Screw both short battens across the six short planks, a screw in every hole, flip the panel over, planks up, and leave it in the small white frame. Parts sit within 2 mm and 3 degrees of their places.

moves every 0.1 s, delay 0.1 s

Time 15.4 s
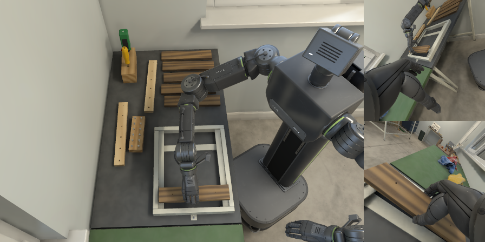C557 R510791352512599501504500400054t512507605i517573605m503573605r489573602l477571591e509744449 L597761308500600500588500453080t513510603i518411604m503410605r489410602l476412586e688724314

R494507501500500501500
R495507501500500504500
R498509501500500506500
R500508502500500506500
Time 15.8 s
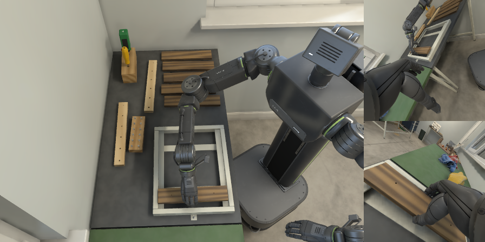C557 R508794352510599501504500400054t512506605i518573605m504573605r490573602l477571591e510746449 L597761307500600500588500453080t513510603i518411604m503410605r489410602l476412586e688724314

hold
Rt501530494r500495500l499499501
hold
hold
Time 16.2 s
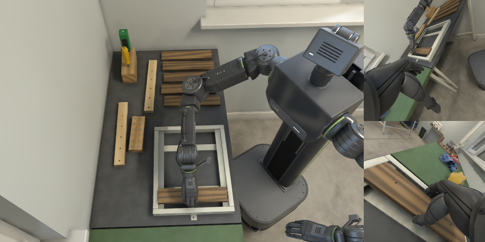C557 R508796352505600501504500400054t513507605i518573605m504573605r490573602l477571592e510746449 L597761308500600500588500453080t513510603i518411604m503410605r489410602l476412586e688724314

Rt501528495
R499501501t501520498i499489500m500495500r500496500l500499500
Rt500507500i500496500m500498500r500499500
Rt500499500i500501500m500501500r500501500l500501500
Ri500501500m500501500r500502500l500500501
R500500501t499499500i500502500m500502500r500502500l500503500
Rt499498500i500502500m500503500r500503500
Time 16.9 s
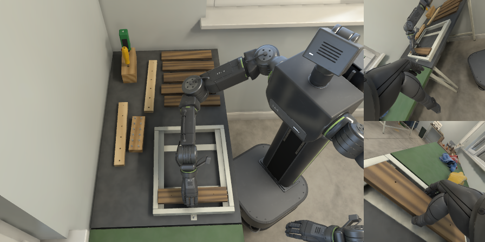C557 R508797352505600501504500400058t513504605i518575605m504575605r490575602l477573592e510746449 L597761307500600500588500453080t513510603i518411604m503410605r489410602l476412586e688724314

Rt499494500i500505500m500505500r500505500l500506498
Rt500492500i500507500m500506500r500506500l499508497
Rt500495500i500504500m500503500r500503500
Rt500499500r500501500
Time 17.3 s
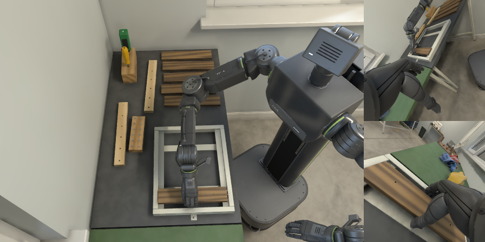C557 R508797352505600501504501400072t513497605i518582606m504580606r490581602l476581589e510746449 L597761308500600500588500453080t513510603i518411604m503410605r489410602l476412586e688724314

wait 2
R500499502499500500500m499501500
R500497503493500499500
R500494504486500498500
R500492505481500497500
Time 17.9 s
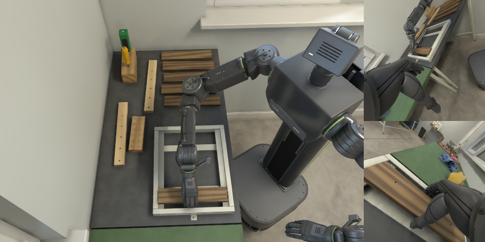C557 R508796352505600499504499400071t512497605i518581606m503581606r490581602l476582589e510747449 L597761307500600500588500453080t513510603i518411604m503410605r489410602l476412586e688724314

R499492505479500496500
R499494498484500497500
R500496489
R500498483
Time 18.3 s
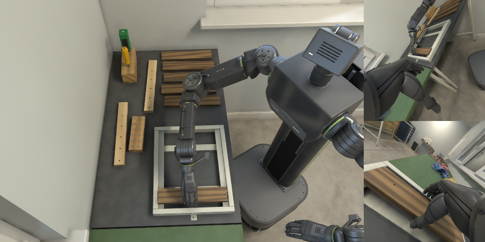C557 R508794352509598480504479402071t512497605i518581606m503581606r490581602l476582589e512750457 L597761308500600500588500453080t513510603i518411604m503410605r489410602l476412586e688724314

R500499481
R499499485t500501500
R497499491
Rt500502500
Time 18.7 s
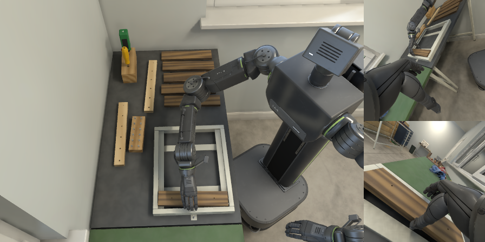C557 R508794347510597477504476403072t513496604i518581606m503581606r490581602l476582589e512751453 L597761307500600500588500453080t513510603i518411604m503410605r489410602l476412586e688724314

hold
hold
Rt499503500
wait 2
R500486505t499504501
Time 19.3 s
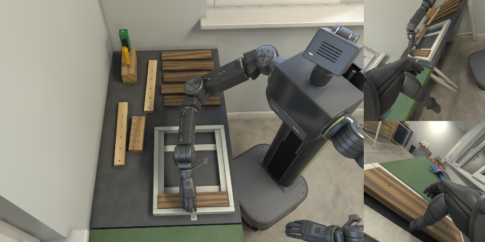C557 R507794346509597477504476403073t513496604i518581606m503581606r490581602l476582589e512751451 L597761308500600500588500453080t513510603i518411604m503410605r489410602l476412586e688724314

R500474512e492486512
R500466529501500500500
R501469546502500500500t500501500
R502479561504500500500t500499500
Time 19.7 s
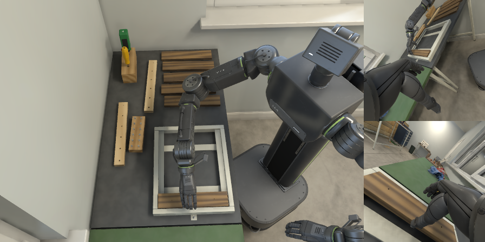C557 R507787350509597477504476403069t512500605i518581606m503581606r490581602l476582589e510747458 L597761307500600500588500453080t513510603i518411604m503410605r489410602l476412586e688724314

R502488569504500500500t500498500
R502495573505500500500
R502498575505500499500
R503499575505500499500
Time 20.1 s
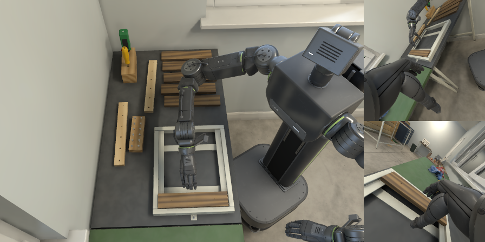C557 R507783368508598480503480402071t512498605i518581606m503581606r490581602l476582589e510744473 L597761308500600500588500453080t513510603i518411604m503410605r489410602l476412586e688724314

R503500575505500499500
R502500575505500500500
R502500575505500500500
R502500576505500500500
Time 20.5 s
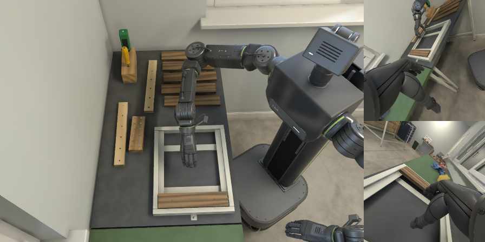C557 R507783391509598485503484401071t512498605i518581606m503581606r490581602l476582589e515738493 L597761308500600500588500453080t513510603i518411604m503410605r489410602l476412586e688724314

R502500575505500500500
R502499575505500499500
R502500575505500499500
R502499575505500499500
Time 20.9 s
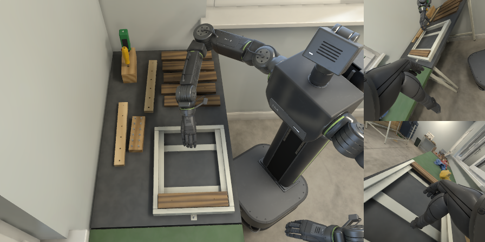C557 R508783414508599489503489401071t512498605i518581606m503581606r490581602l476582589e524728511 L597761308500600500588500453080t513510603i518411604m503410605r489410602l476412586e688724314

R502499575504500500500
R502499575504500500500
R502500575505501500500e540460525
R502501575505501500500
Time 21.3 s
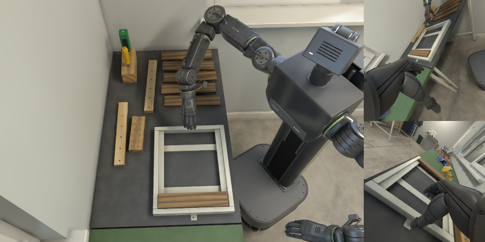C557 R508782437509599493503493400071t512498605i518581606m503581606r490581602l476582589e536714523 L597761308500600500588500453080t513510603i518411604m503410605r489410602l476412586e687724314

R502504575505501500500
R502510573504500500500
R502516567503500500500
R502521554
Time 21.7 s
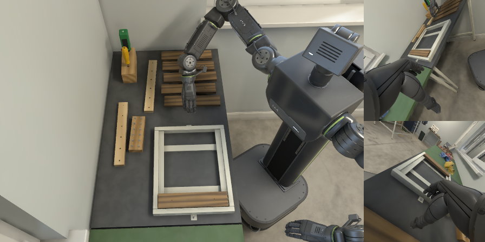C557 R509784460508600498502498400071t512498605i518581606m503581606r490581602l476582589e547704528 L597761308500600500588500453080t513510603i518411604m503410605r489410602l476412586e687724314

R501522539502500500500
R501516523
R500509512
hold
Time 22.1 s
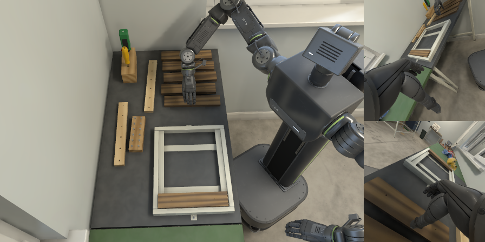C557 R509790474508600500502500400071t512498605i518581606m503581606r490581602l476582589e551702530 L597761308500600500588500453080t513510603i518411604m503410605r489410602l476412586e687724314

hold
hold
hold
R502512500
R504524499
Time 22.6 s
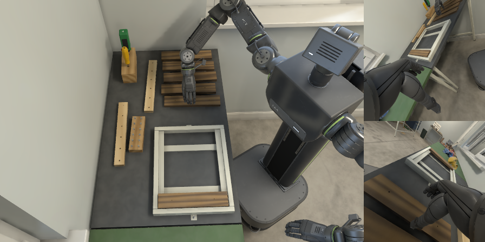C557 R509791475508600500502500400071t512498605i518581606m503581606r490581602l476582589e551702530 L597761308500600500588500453080t513510603i518411604m503410605r489410602l476412586e687724314

R505531499
R504530499
R503520500
R502511500
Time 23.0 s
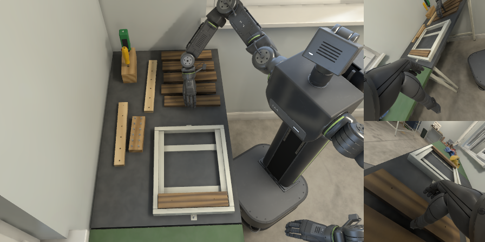C557 R510799475509600500502500400071t512498605i518581606m503581606r490581602l476582589e548706529 L597761308500600500588500453080t513510603i518411604m503410605r489410602l476412586e687724314

R501504500500500500500
hold
hold
hold
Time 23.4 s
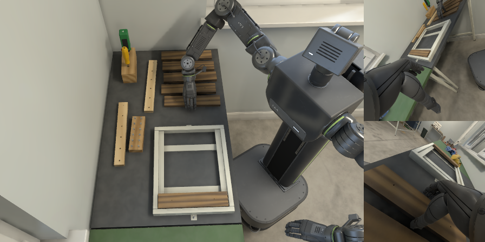C557 R510802475509600500502500400071t512498605i518581606m503581606r490581602l476582589e547707528 L597761308500600500588500453080t513510603i518411604m503410605r489410602l476412586e687724314

hold
Rt501501500i499498500m500498500r500498500l500498501
Rt501507500i499492500m500492500r500492500l501493503
Rt500510500i500489500m500489500r500489500l501490503
Rt500503500i500501500m500501500r500496500l500497501
Rt500505501i500501501m500503500
